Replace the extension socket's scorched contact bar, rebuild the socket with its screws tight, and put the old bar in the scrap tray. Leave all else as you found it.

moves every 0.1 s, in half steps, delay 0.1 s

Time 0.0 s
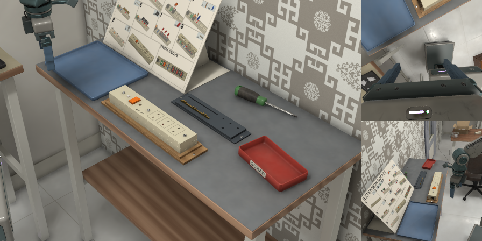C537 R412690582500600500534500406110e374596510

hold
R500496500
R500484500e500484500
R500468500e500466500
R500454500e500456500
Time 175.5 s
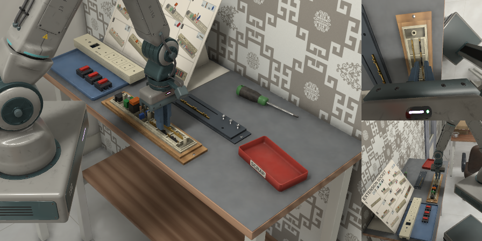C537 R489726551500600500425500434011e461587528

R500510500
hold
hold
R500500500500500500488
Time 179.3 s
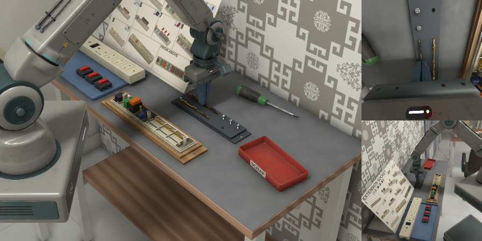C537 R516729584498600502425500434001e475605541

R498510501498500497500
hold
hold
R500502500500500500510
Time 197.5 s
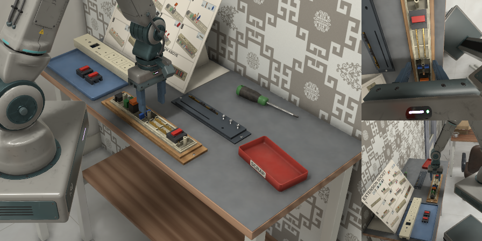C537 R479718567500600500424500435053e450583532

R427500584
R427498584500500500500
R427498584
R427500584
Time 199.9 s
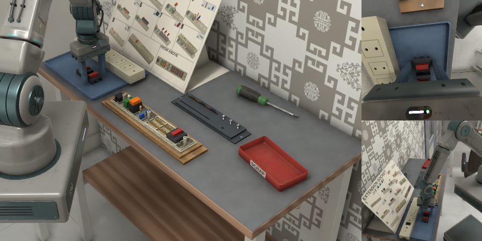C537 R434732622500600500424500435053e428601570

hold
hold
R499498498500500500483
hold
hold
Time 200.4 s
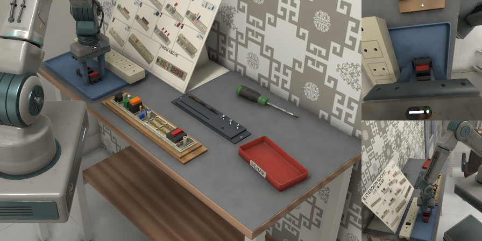C537 R434732622500600500424500435039e428601570

R500500500
R500498500
R500486500
R502468499
R506446491
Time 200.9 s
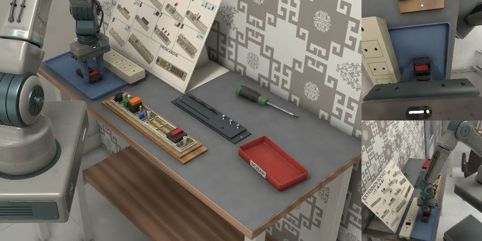C537 R434731622500600500424500435039e428601570

R517434478
R539442455
R559460431
R571480418
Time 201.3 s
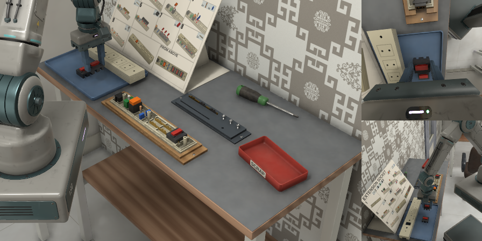C537 R439719616500600500424501435039e431590558

R574494414
R574500414e543480453
R575502412
R575500412
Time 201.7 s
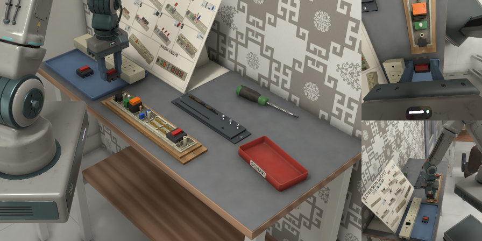C537 R454717597500600500424500435039e439585547

R575500412
R576500414
R575500412
R575500412
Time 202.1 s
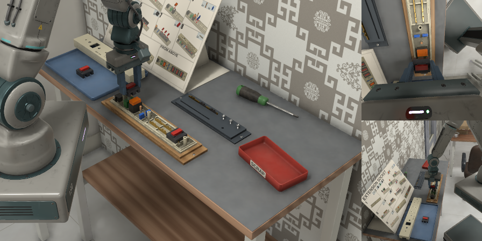C537 R467717581500600500424500435039e444583540

R575500412
R575504415
R571510418
R555522436
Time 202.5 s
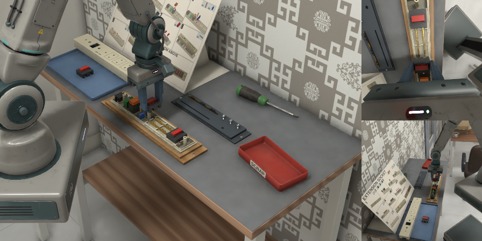C537 R483717562500600500424500435039e451582530

R534534459
R516530481
R505518494
R500506500
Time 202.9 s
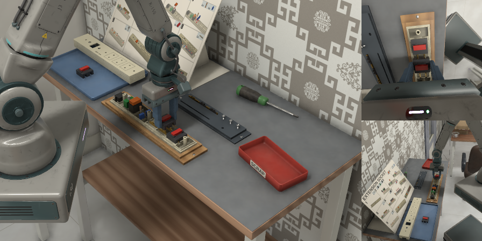C537 R491723552500600500424500435039e459586527

hold
hold
R500500500
R500502500500500503500
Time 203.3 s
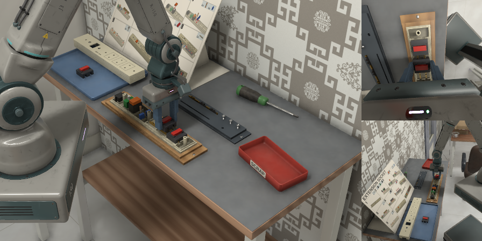C537 R491724552500600500424500435039e460586527

R498506501501500512500
R498510501501498519500e541520476
R500512500500498514500
R500512500500500507500
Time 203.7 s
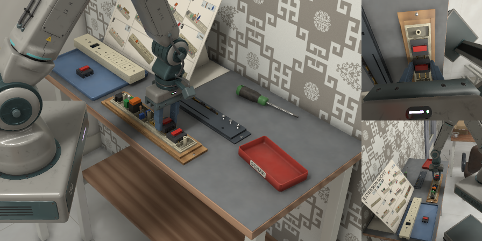C537 R491725552491600500425494434039e464588525

R501506502
hold
R503502498501500494500
R502506499499500488500
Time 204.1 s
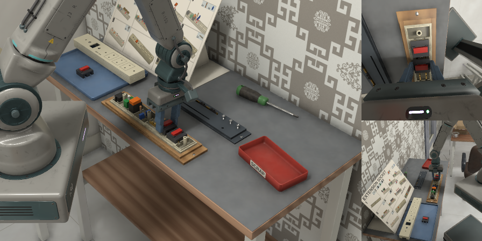C537 R491727552490600500425493434039e467590524

R498508501500500486500
R498508501500500486500
hold
hold
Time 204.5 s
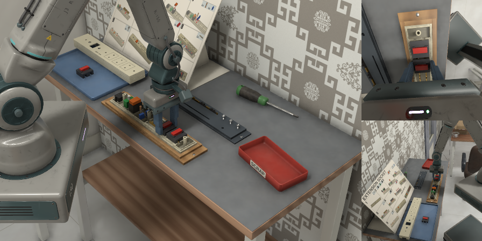C537 R491728552500600500425500434039e463589528

hold
hold
R500500500
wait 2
R500500500500500500514
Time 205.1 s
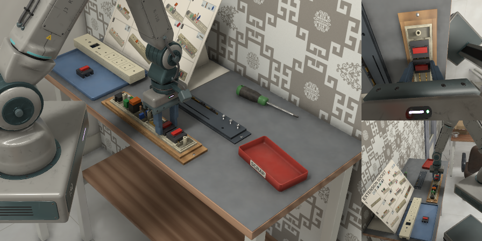C537 R491728552500600500425500434039e463588529

hold
hold
R500490500
R498478501
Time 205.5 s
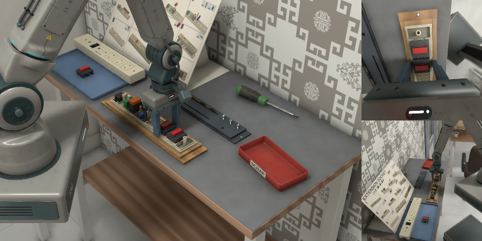C537 R491728553500600500425500434053e463588529

R488462511
R476452525
R457460550
R439476570
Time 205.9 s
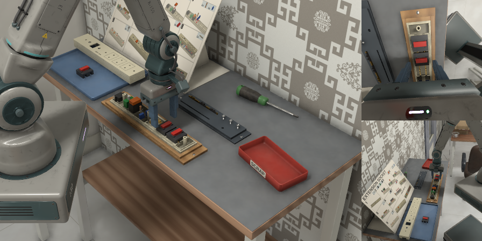C537 R489721555500600500425500434053e457584527

R429492582
R425498585
R424500583
R425500585
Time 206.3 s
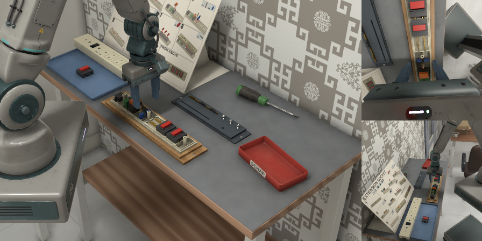C537 R475718571500600500425500434053e448583535

R425500585
R425500585
R425500585
R425500585
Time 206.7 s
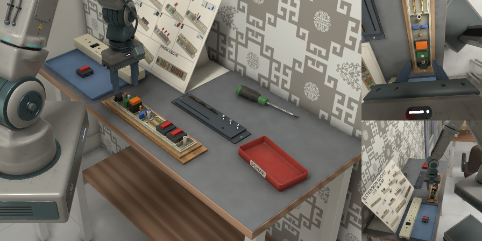C537 R460718590500600500425500434053e440585546

R425498585
R427498584
R427498584
R425500585e470528544
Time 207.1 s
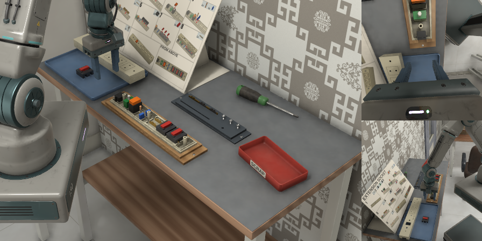C537 R443718610500600500425500434053e430590558

R427504584
R430512581
R445526564500500500500
R463538541
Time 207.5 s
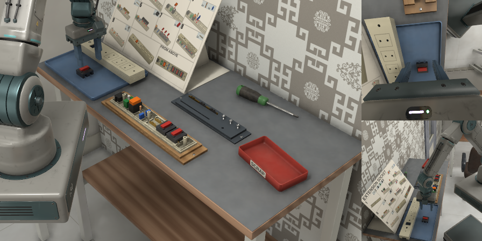C537 R430719626500600500425500434053e425595565

R484534519
R496522505
hold
hold
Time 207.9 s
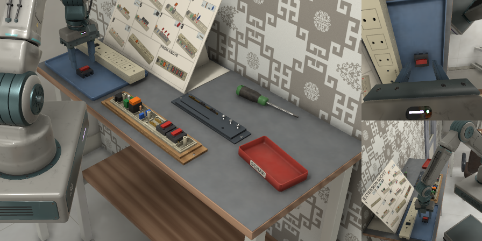C537 R425726631500600500425500434053e423602572

hold
hold
R502514499
R503528500
R503532500
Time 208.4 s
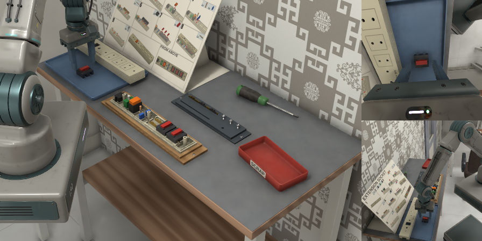C537 R425728631500600500425500434053e423603573

R500526500
R499514498
hold
hold
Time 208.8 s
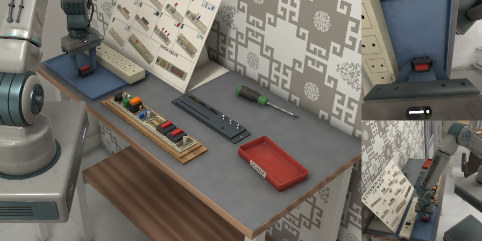C537 R425732631500600500425500434053e423605575

hold
R500500500500500500483
hold
hold
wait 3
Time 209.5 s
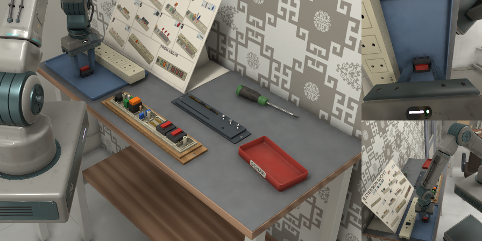C537 R425732631500600500425500434039e423605575

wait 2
R502490499
R502478499
R504458495
R510438486
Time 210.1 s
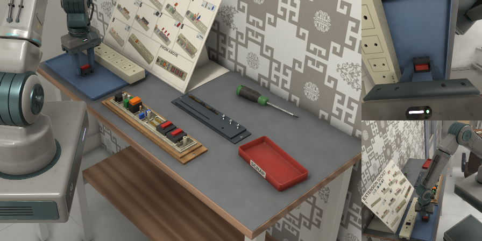C537 R426730631500600500425500434039e423604574

R526434467
R550450440
R569472421
R576488414
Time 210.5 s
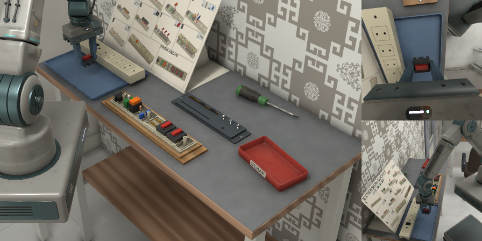C537 R433718622500600500425500434039e427592562

R575498412
R577500411
R577500411e546478450
R577500411
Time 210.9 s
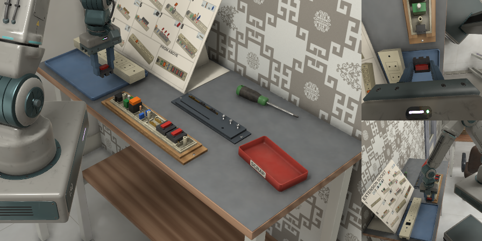C537 R446717606500600500425500434039e433588554

R577500411
R577500411
R575500412500500500500
R575500412
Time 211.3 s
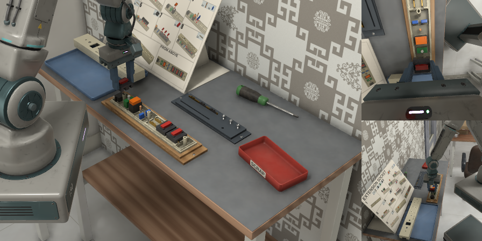C537 R464717585500600500425500434039e443583541

R577502411
R577506411
R564516425
R545530446
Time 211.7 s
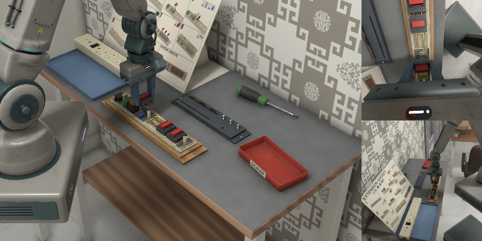C537 R477717568500600500425500434039e449582533

R526534472
R512524489
R503512498
hold
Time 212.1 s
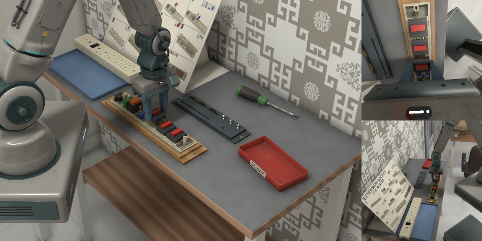C537 R484723560500600500425500434039e456585532

hold
hold
R497506500501500512500
R496512501501500519500
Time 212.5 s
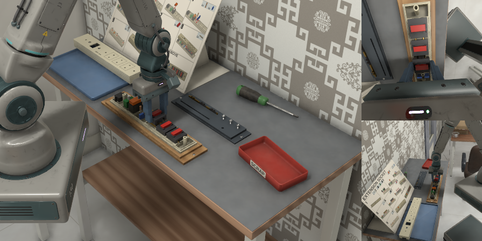C537 R484724560499600500425499434039e456586532

R500514500502500516500
R500510503
R498506501
R504502499
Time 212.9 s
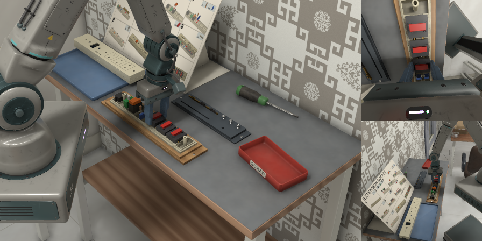C537 R483727561490600501425493434039e462589530

R504502499499500496500
R502504499500502490500
R498508501500500486500
R498508501500500486500
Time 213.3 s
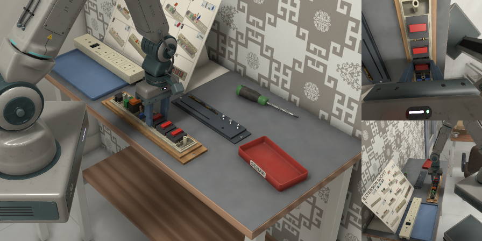C537 R484728560496600501425498434039e460589533

hold
hold
hold
R500502500500500500514
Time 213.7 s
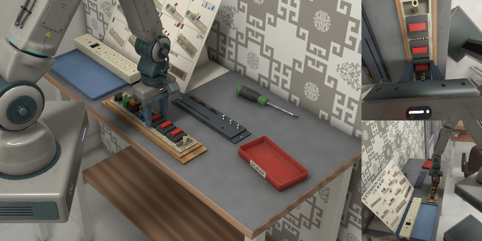C537 R484728561500600500425500434039e458588535

hold
hold
hold
R499496498
R499486498
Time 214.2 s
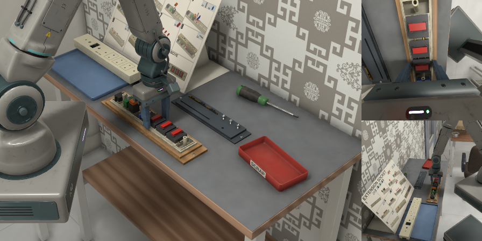C537 R484728561500600500425500434053e458588535

R499474498
R500468500
R500472500
R500484500
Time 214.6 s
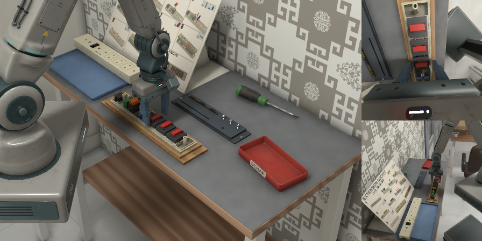C537 R483724561500600500425500434053e456586533

hold
hold
hold
R502492499500500500522
R498484504
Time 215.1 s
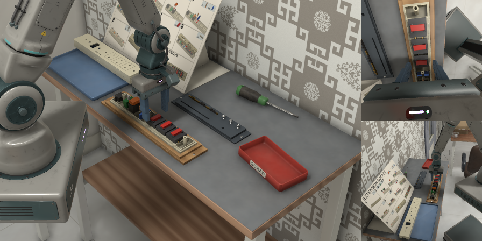C537 R484722561500600500425500434053e454584531

R487480526
R472480554
R459486578e478502531
R453494592e480510544
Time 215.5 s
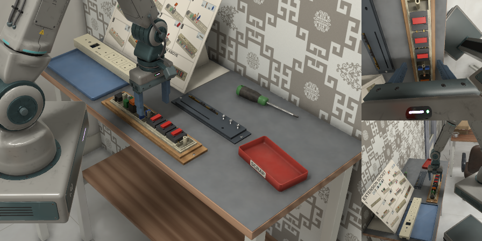C537 R480718568500600500425500434075e450583534

R449500597e478514552
R448500600e477518553
R447500599
R449500597
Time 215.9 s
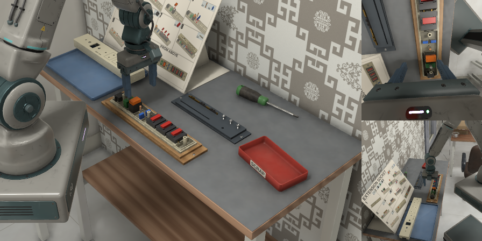C537 R471718586500600500425500434075e446586543

R449500597
R450498599
R449498597
R449500597
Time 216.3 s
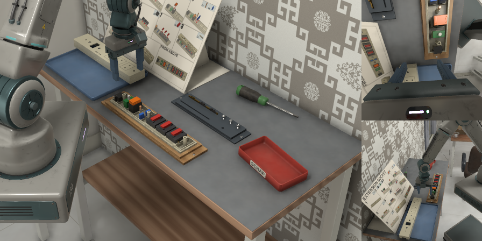C537 R461717607500600500425500434075e441591554

R447500599
R448500600
R449500597
R453502592
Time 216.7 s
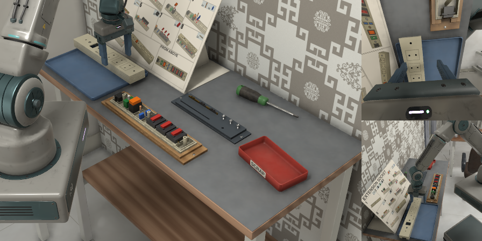C537 R451717628500600500425500434075e436598565

R461506577
R472512557
R485514530
R494512509
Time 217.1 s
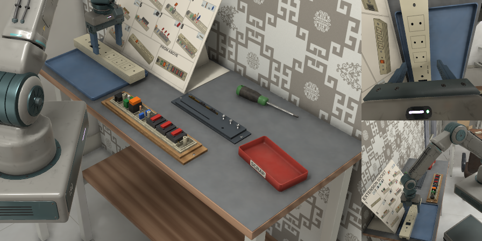C537 R442719646500600500425500434075e431608576

R500506500
R500502497500500500500
hold
hold
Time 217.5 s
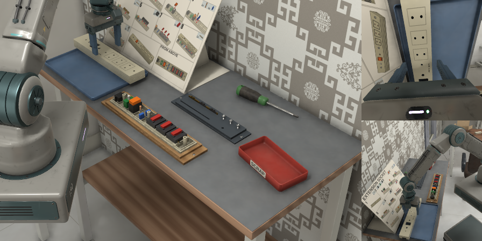C537 R442721646500600500425500434075e431609576

R500512500
R501524502
R501534502e511520512
R501536502
R500528500
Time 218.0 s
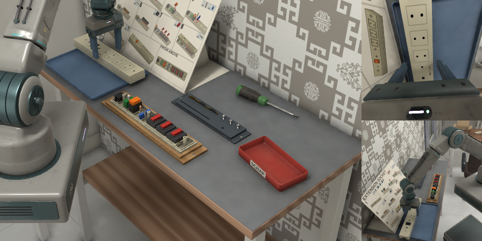C537 R442725646500600500425500434075e432611577

R500520500
hold
hold
hold
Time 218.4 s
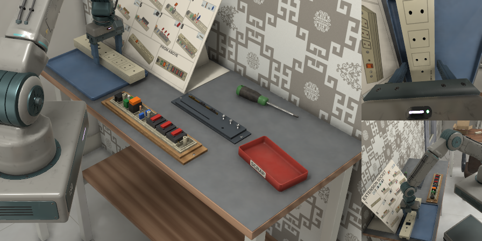C537 R442730646500600500425500434075e433614579

R499500498500500500476
hold
hold
hold
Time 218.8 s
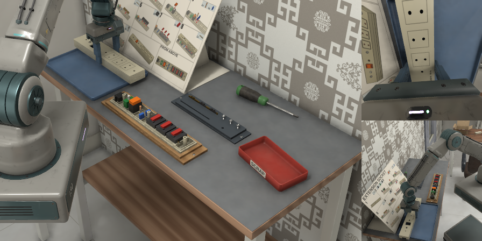C537 R442730646500600500425500434057e432614579

R500494500
R500482500
R503462493
R509440481
R522436458
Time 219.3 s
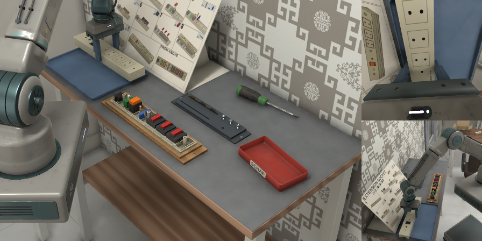C537 R443724646500600500425500434057e432609576

R535452429
R546476406
R552490397
R551498395
